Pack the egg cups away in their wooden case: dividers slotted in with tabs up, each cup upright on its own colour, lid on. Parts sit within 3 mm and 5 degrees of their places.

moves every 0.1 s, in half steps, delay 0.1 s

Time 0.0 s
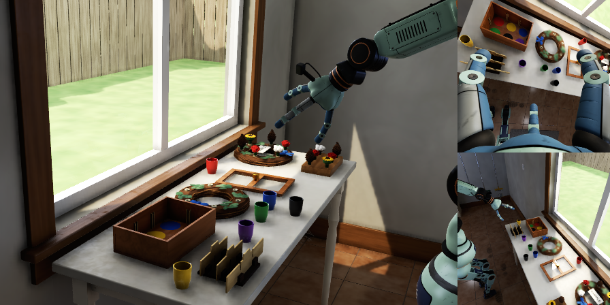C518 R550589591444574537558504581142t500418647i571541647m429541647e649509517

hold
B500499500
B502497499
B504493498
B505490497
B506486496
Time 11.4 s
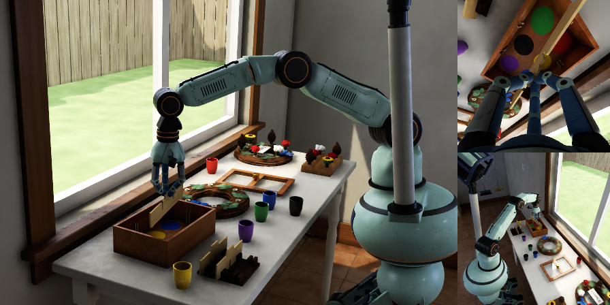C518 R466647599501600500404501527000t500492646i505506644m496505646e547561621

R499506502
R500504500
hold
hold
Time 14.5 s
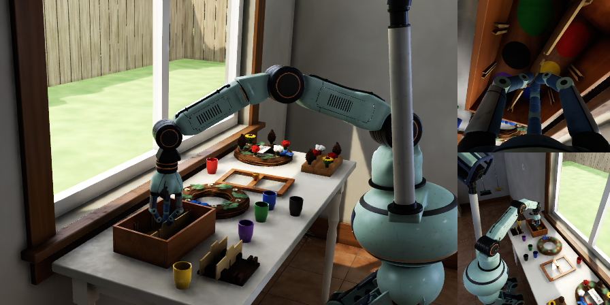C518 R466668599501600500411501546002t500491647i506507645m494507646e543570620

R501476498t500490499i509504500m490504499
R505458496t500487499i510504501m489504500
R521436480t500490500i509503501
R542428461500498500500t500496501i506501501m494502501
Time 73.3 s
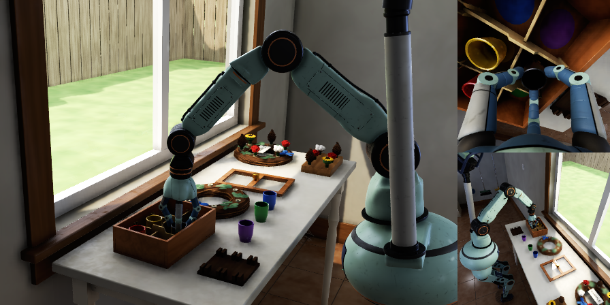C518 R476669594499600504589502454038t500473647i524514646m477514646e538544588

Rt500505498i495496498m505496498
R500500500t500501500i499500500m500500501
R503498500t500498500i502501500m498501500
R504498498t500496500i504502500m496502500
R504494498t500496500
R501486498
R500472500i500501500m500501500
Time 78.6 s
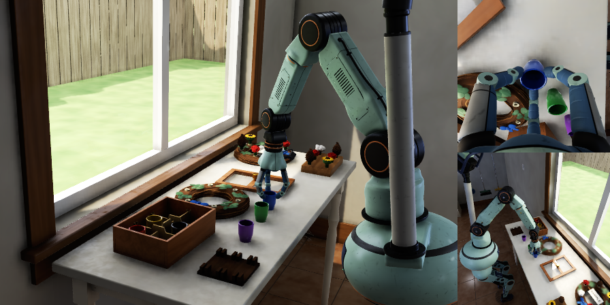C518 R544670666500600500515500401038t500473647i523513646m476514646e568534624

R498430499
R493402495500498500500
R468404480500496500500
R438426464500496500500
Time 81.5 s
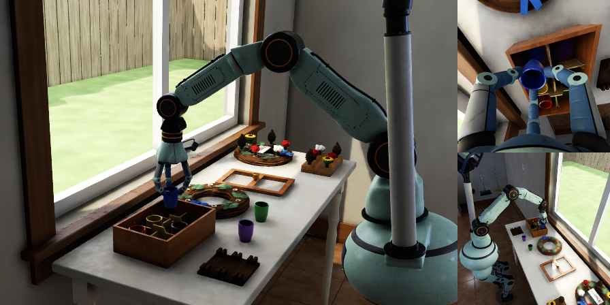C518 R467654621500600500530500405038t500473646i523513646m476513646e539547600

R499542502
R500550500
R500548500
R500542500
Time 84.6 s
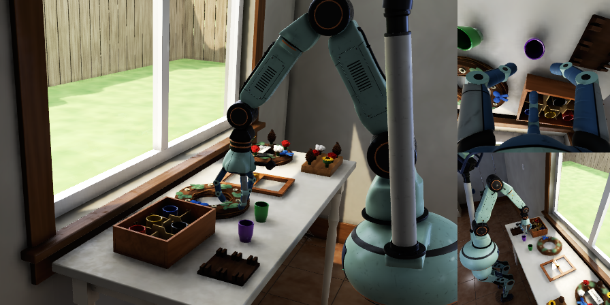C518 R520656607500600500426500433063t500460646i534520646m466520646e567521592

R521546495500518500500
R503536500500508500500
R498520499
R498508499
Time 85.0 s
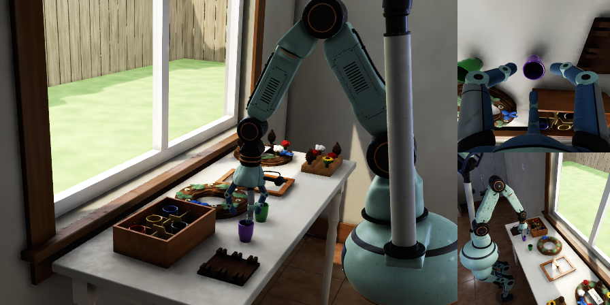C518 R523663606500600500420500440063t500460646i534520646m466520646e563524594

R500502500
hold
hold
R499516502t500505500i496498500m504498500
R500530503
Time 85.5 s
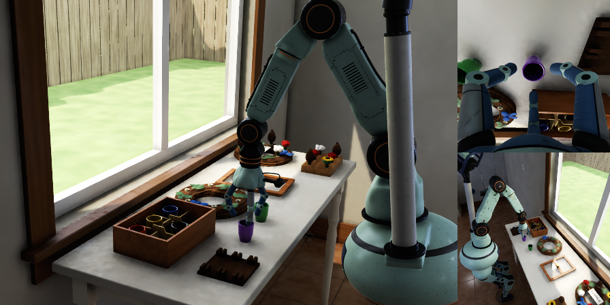C518 R523665606500600500420500440062t500461646i533519646m466519646e562525594

R500530500i496498500
R500522500t500505500i496498500m504498500
R500512500t500505500i496498500m504498500
R500504500i496498500
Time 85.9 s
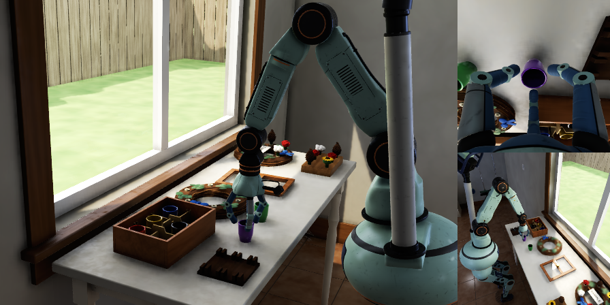C518 R523670606500600500420500440050t500467646i528517646m471517646e558528595

Rt500505500i496497500m504498500
Rt500504500i496497500
Rt500504500i496497500m503498500
Rt500499500i500499500m503498500
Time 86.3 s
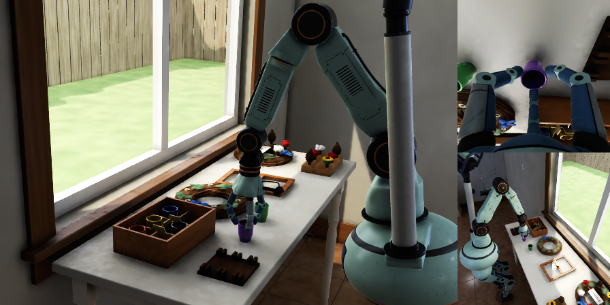C518 R523670606500600500420500440041t500472647i525514647m474515646e558528595

Ri501501500m504498500
R500498500t500503499i496498499m502499499
R500486500t500508498i491495497m506497498
R500466500t500511497i486493495m510494496
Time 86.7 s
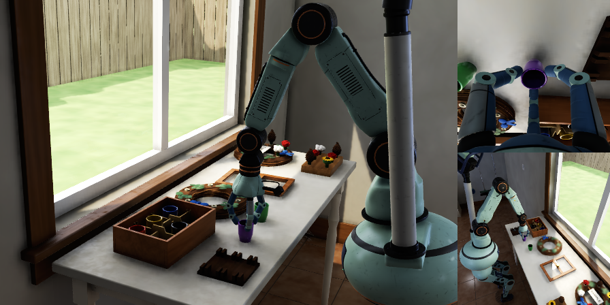C518 R523670606500600500420500440041t500471646i525514647m476514646e558528595

R500430500500504500500i487493495m511493496
R494402501498512499500i488493495m512493495
R465406505498518499500
R430426510500522500500m512494495
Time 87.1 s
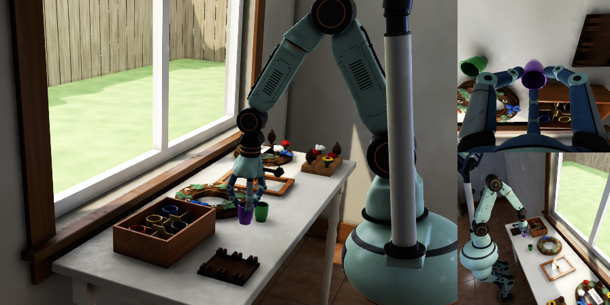C518 R522653606500600500417500444038t500473646i523514646m476514646e568520592

R402458514500526500500
R388484517498528499500
R385504517500524500500
R392516515500520500500
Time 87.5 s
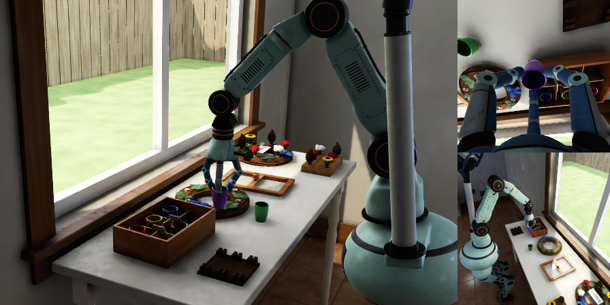C518 R497646610501600500407501463038t500473646i523513646m476514646e560525593

R419524512499514502500
R453530508500508503500
R482524505
R496516499
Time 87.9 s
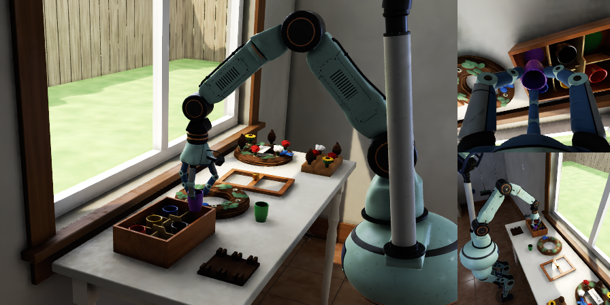C518 R485651612501600500405501470038t500473646i523513646m476514646e551532595

R500508500t500507497i490495496m509495496
Rt500506498i492496497m507497497
hold
Ri491496497m508496497
Rt500507498i490495496m510495497
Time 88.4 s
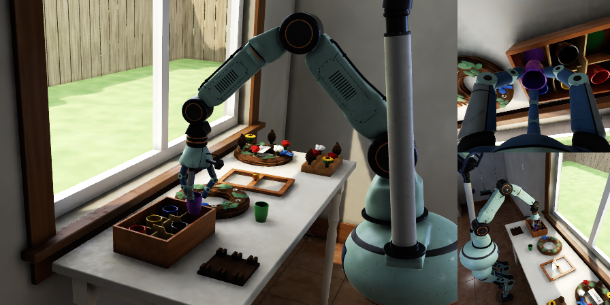C518 R485652612500600500405500470038t500473646i523514646m476514646e550534595

Rt500508497i489494495m511494496
R500502500t500509497i488494495m512494496
R500514500
R500528500
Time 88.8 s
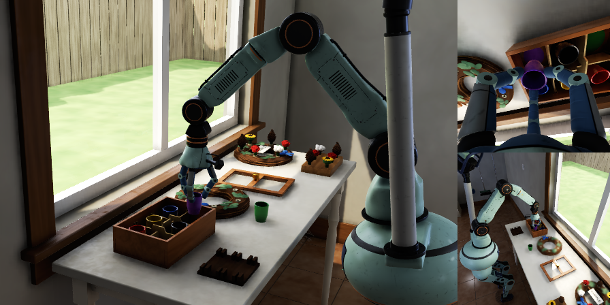C518 R485654612500600500405500470038t500474646i523514646m476514646e550534595

R500540500
R500548500
R500548500
R500542500
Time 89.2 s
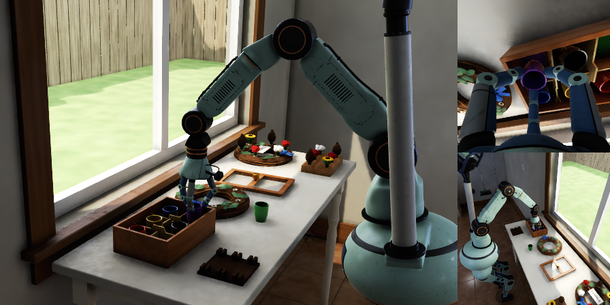C518 R485663612500600500405500470038t500474646i523514646m476514646e545539596

R500530500
R500518500
R500510500
R500506500
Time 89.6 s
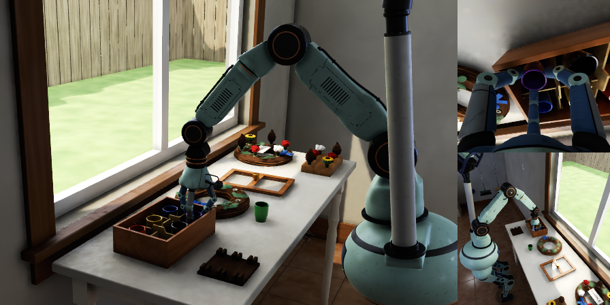C518 R485668612500600500405500470038t500474646i523514646m476514646e543541597

hold
R500502500
hold
Rt499507497i490494496m511496496
Rt499506498i492495497m509496497
Rt500502499i497498499m503499499
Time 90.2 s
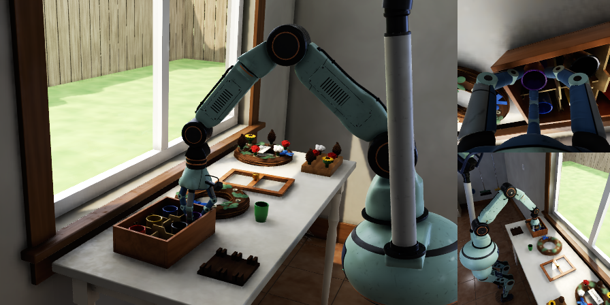C518 R485668612500600500405500470038t500474646i523514646m476514646e543541597

R500500500t500499500i500501500m499500500
R500498500t500497500i502502500m497501500
R500496500t500495500i504503500m495502500
R497492500t500487500i511506500m489506500
R497488500t500489500i509504500m492505500
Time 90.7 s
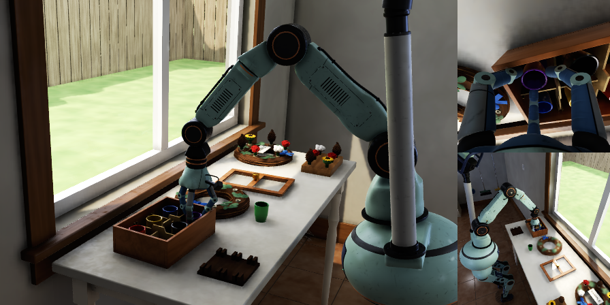C518 R485667612500600500405500470050t500468646i528517647m471517646e543541597

R498476499m495503500
R500464500t500498500
R504454501
R513450506500504500500
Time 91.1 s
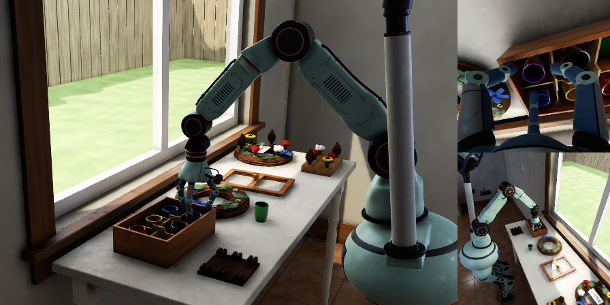C518 R485660612500600500405500470063t500460646i534520647m466520646e547537596

R542452524500520500500
R574458544498538499500
R591470554498552499500
R595484556500562500500
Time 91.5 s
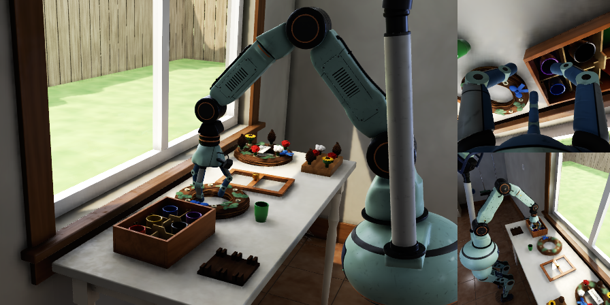C518 R499651620500600500400500495063t500460646i534520647m466520646e558528597

R593494555501566498500
R593500555500568497500
R596506555500568497500
R595512556500566500500
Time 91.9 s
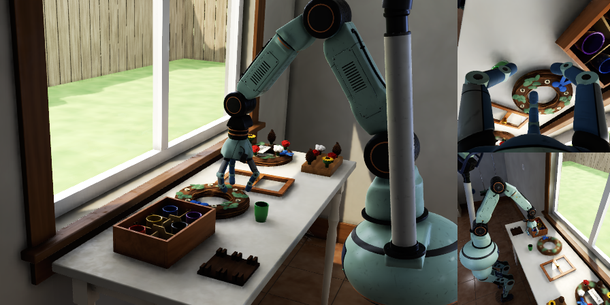C518 R517651630500600499407500538063t500460646i534520647m466520646e566524600

R593526555500562500500
R582540547501552498500
R549548527501534498500
R518546510501516498500
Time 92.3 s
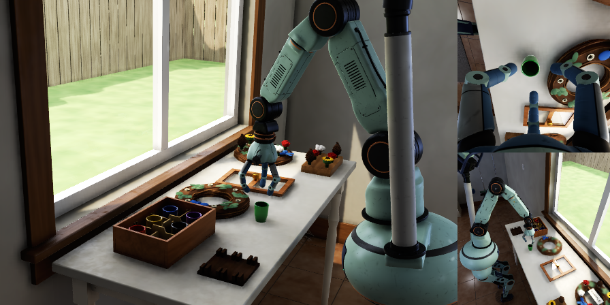C518 R536659641499600499433500574063t500460646i534520647m466520646e570524606

R502532501
R500520500
R500508500500500500500
R500504500
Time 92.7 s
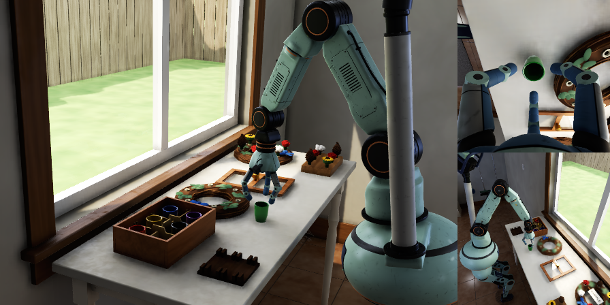C518 R536664641500600500434500576063t500460646i534520647m466520646e568526609

hold
hold
hold
R499514502t500504500i496498500m504498500
R500530503
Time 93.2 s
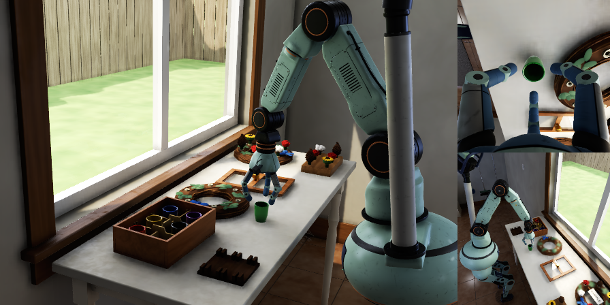C518 R536664642500600500435500576063t500460646i534520647m466520646e567526609

R500530503i496498500
R500520500t500504500i496497500m503498500
R500510500t500504500i496497500m503498500
R500506500i496497500m503498500
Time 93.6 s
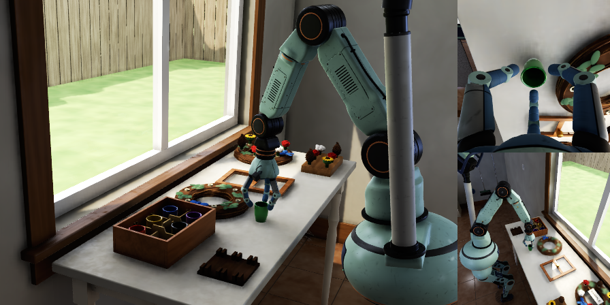C518 R536670642500600500435500576053t500465646i530517647m470518646e564530612

Rt500504500i496498500m503498500
Rt500504500i496498500m503498500
Ri496498500m503498500
Rt500504500i496498500m500500501
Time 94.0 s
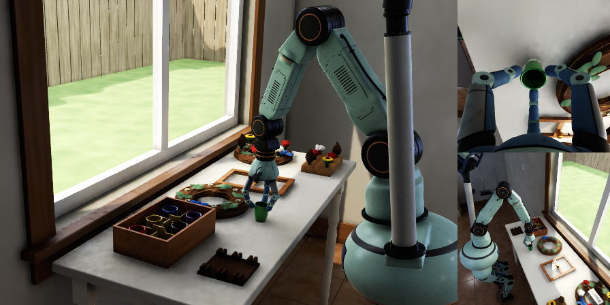C518 R536670642500600500435500576045t500470646i526515646m473516646e564530613

Rt500499500i499499500m498501500
R500496500t500502499i496497498m503498499
R500482500t500506498i492495496m508495497
R500462500t500510497i489493495m512493496
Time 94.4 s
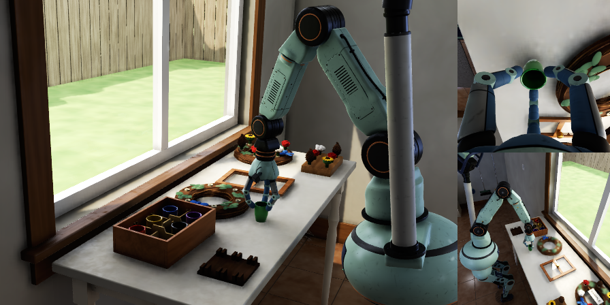C518 R536669642500600500435500576041t500471646i523514646m474515646e565529612

R498426499500504500500i490494496
R493398493500506500500
R467404467500508500500
R439432440500512500500
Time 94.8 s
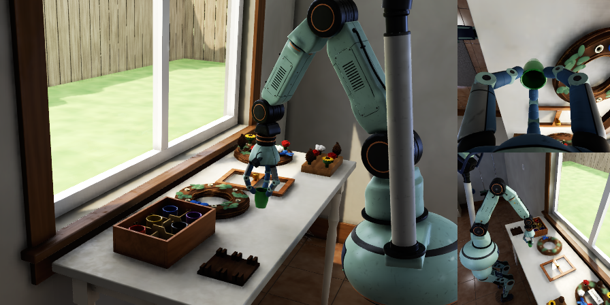C518 R535655641500600500436500577039t500472646i523513646m475514646e572522605

R419458424500514500500
R412476416498514499500
R411488414497514500500
R409492414497516500500
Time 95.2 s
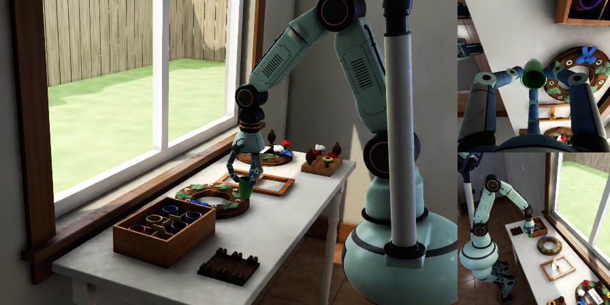C518 R520644627500600501444500583039t500472646i523513646m475514646e573519596

R409494414499516502500
R409498414499516502500
R410502413499516502500
R410506413497516500500i491493496
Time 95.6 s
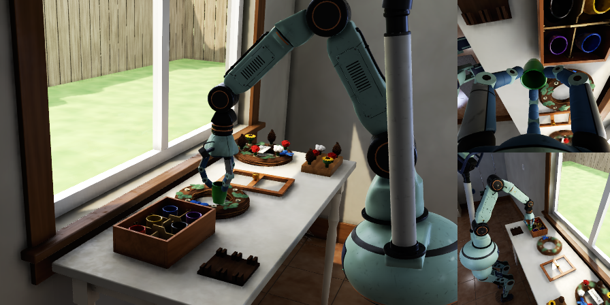C518 R498643606501600501456500590039t500472646i523513646m475514646e561524590

R410510415497514500500
R410514415499512502500
R410518415499512502500
R415522419499510502500
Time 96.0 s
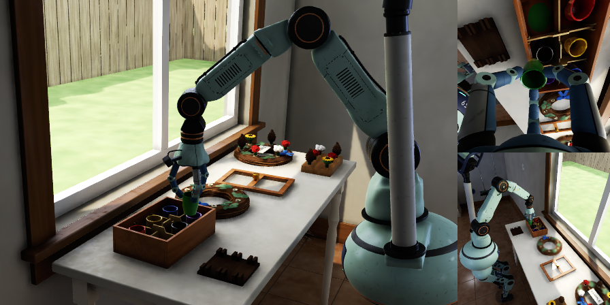C518 R478645587501600501465500594039t500472646i523513646m476514646e548534584

R436528441499506502500
R464530465499504502500
R485524487
R497516498
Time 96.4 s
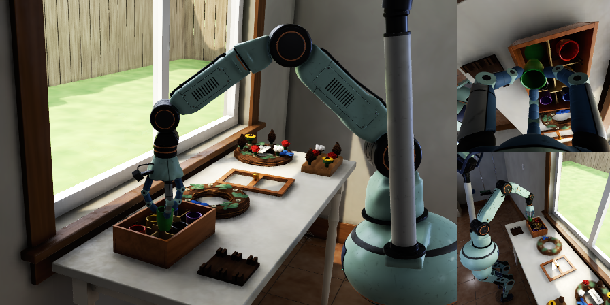C518 R467651576501600500470500595039t500472646i523513646m476514646e540541580

R500510500
R500506500499500502500
hold
Ri491494497m509494497
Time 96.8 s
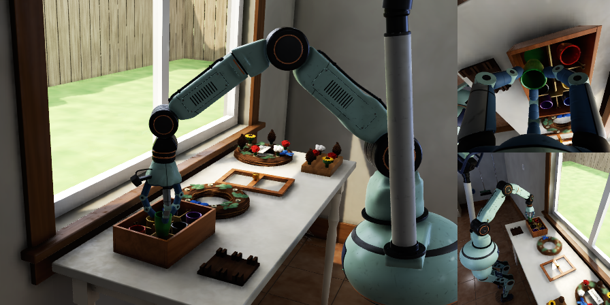C518 R467653576500600500470500595039t500472646i523513646m476514646e539542580

hold
hold
R498510503503500495500
R495524504507500490500
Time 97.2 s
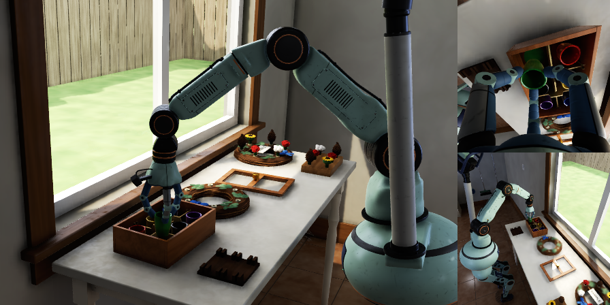C518 R467653576500600500470500595039t500472646i523513646m476514646e539542580

R496540502
R498550499
R500550500500500500500
R500542500
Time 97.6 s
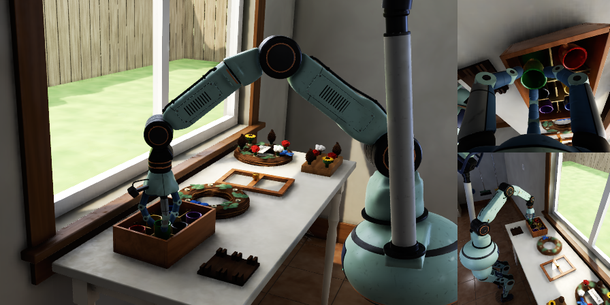C518 R466662576505600503470499595039t500472646i523513646m476514646e534549579

R500530500i491493496m508493496
R500518500
R502510501
R502506501
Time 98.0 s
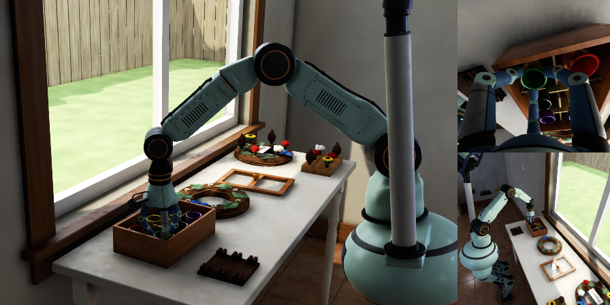C518 R466668576505600503470499595039t500472646i523512646m476513646e532552579

hold
hold
Rt500507498i494495498m506495498
R500498500t500502499i498498499m502498499
Rt500499500i501501500m499501500
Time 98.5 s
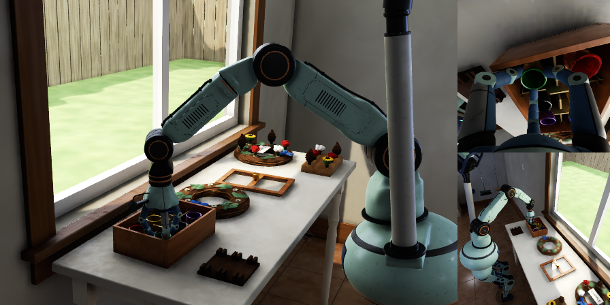C518 R466668576505600503470499595039t500471646i523513646m475513646e532552579

R500496500t500497500i503502500m497502500
R500492500
R500486500t500498500
R501474498i502501500
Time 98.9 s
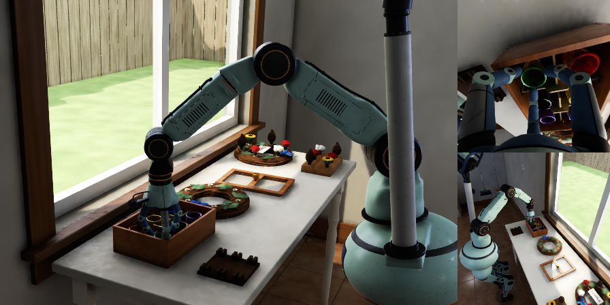C518 R466666576505600503470499595045t500468646i526514646m473515646e533551579

R500462500i502502500
R501450506t500499500i502502500
R509448519m499501500
R525452554
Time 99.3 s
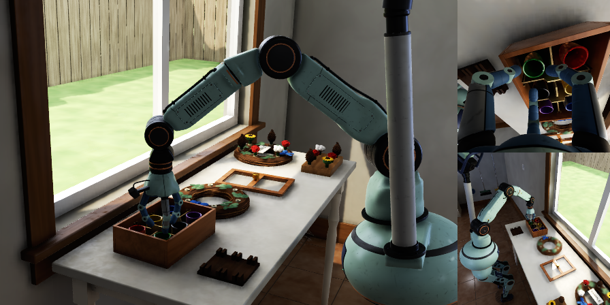C518 R467657578504600503470499595048t500467646i528516646m472515646e537545580

R543464589m499501500
R550478606m500501500
R552486610m500501500
R551490612500498500500
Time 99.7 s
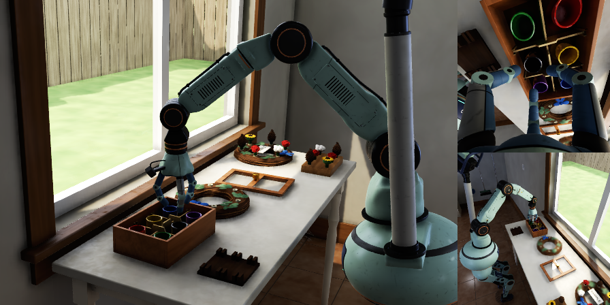C518 R477651599504600502470499595049t500467646i528516646m472516646e545537589

R553490613
R552492610
R552492610502500501500m500500501
R552494610
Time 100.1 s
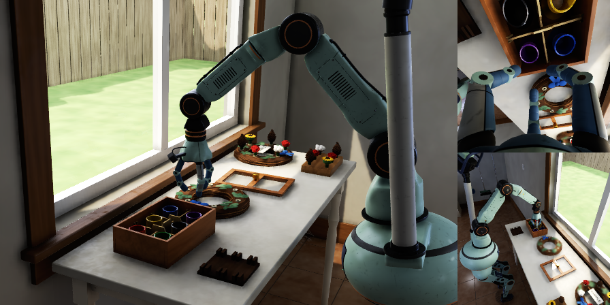C518 R487649620504600502469500595049t500467646i528516646m472517646e550534596

R551494612500500500500
R552496610500500500500
R554498611
R552498610502498501500
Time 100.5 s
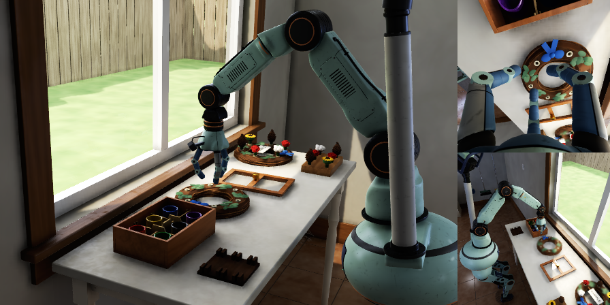C518 R500648647503600501469500595049t500467646i528516646m472517647e557533608

R551500612
R553502613
R552504610500500500500
R552504610
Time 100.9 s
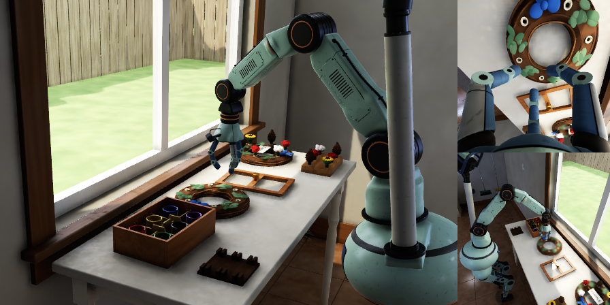C518 R511648671502600501468500595049t500467646i528516646m472517647e561536619

R551508612
R551510612502498501500
R552510610
R554510611
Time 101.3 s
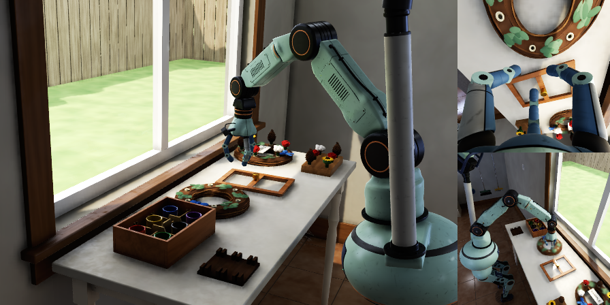C518 R523650695501600500467500594049t500467646i528516646m472517647e564543632

R551512612500500500500
R551520609
R548528602502500501500
R530538565
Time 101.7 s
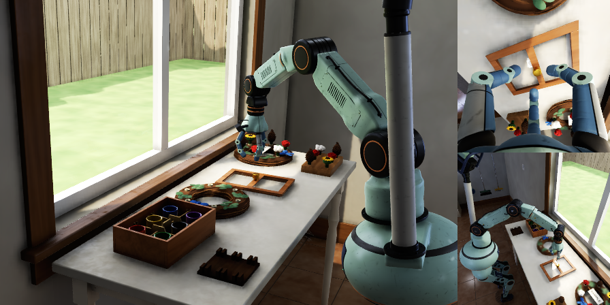C518 R533653716501600499467501594049t500467646i528516646m472517647e567553643

R513544526
R502534504
R497520500
R498510499
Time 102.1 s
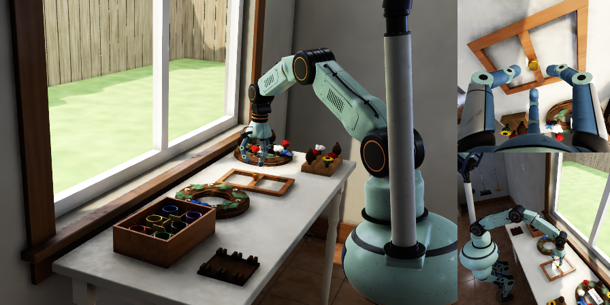C518 R536662722500600500467500594049t500467646i528516646m472517647e568562650

R500504500
hold
hold
R501522498t500504501i496498501m505497500
R502542497
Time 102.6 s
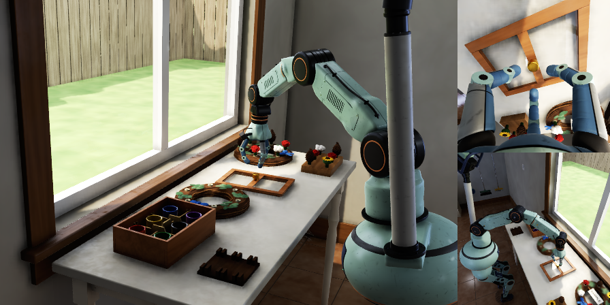C518 R536662722500600501467500594049t500467646i528516646m472517647e568563650

R500550497t500505500i496498500
R498548499t500506500i495497500m505497500
R500538500t500506500i495497500m505497500
R500526500t500505500m505497500
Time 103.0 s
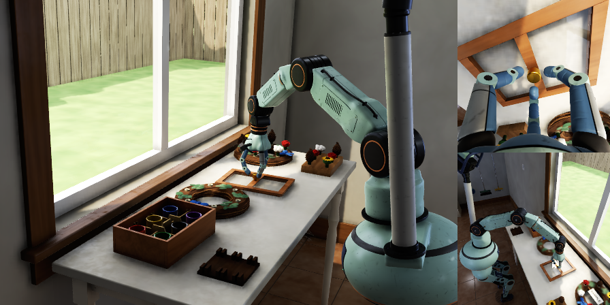C518 R536674722500600500467500594035t500475647i522513647m478513647e567568652

R500514500t500506500i495497500m505497500
R500506500t500506500i495497500m505497500
Rt500506500i495497500m505497500
Rt500506500i495497500m505497500
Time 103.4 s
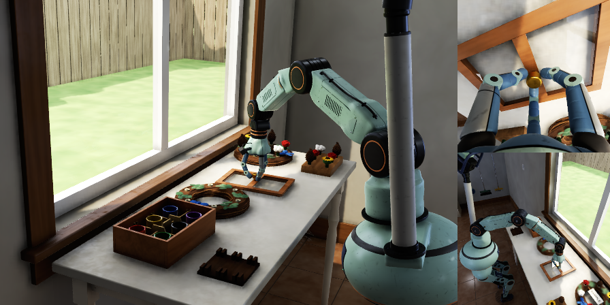C518 R536676722500600500467500594023t500481647i517510647m483510647e567569652

Rt500507497i492495496m508495496
Rt500519489i476486484m524486484
Rt500530480i464479469m536479469
Rt500531479i463478467m537478467
Rt500525485i469482476m531482476
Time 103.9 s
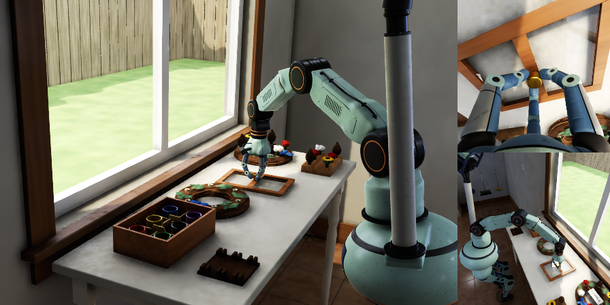C518 R536676722500600500467500594019t500484646i515509646m485509646e567569652

R500496500t500523487i471483479m529483479
R500488500
R500478500
R500458500
R500436500t500524485i469482476m531482476
